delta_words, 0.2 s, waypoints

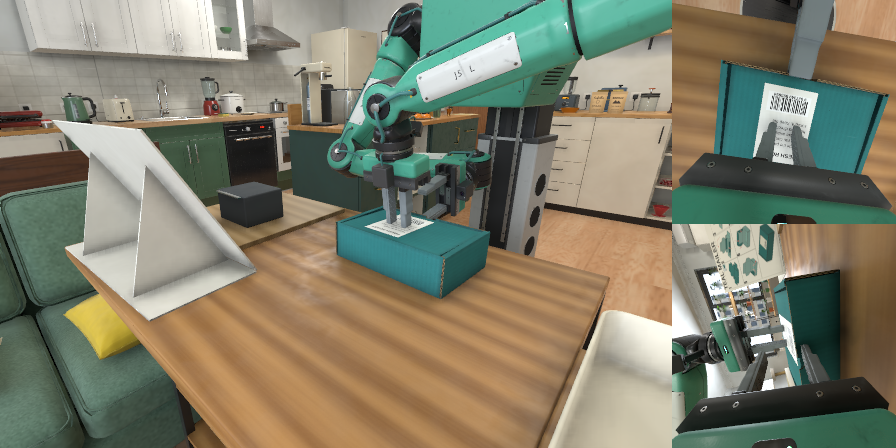R 176 213 682, -71 17 -68, 12 99 12, 50. L 112 220 621, 12 99 11, 70 0 -71, 22. Base. Camera 303, -1 35 94, 100 2 0

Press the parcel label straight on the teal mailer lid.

R left 2 near 1 tipaway 0 L right 21 down 4 away 20 tipright 1 B500500500
